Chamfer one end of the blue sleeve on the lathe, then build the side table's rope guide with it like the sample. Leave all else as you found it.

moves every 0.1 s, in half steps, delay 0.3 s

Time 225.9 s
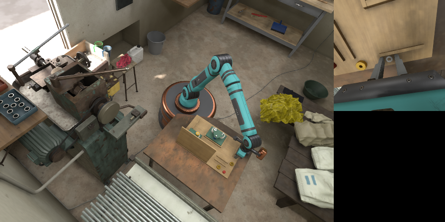C555 R664817383500600500559500581029

R501488502
R501464502500500500497
R499428506
R495396509
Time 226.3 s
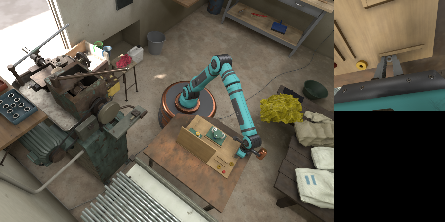C555 R664817383500600500559500581017

R480392530
R460414559
R440444589
R429472605
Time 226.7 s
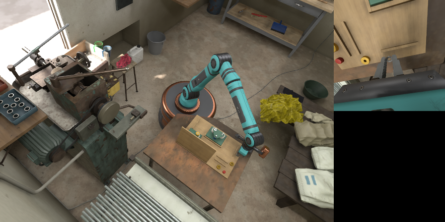C555 R664807383500600500559500581017

R427490612
R425498613
R434502601
R447508579
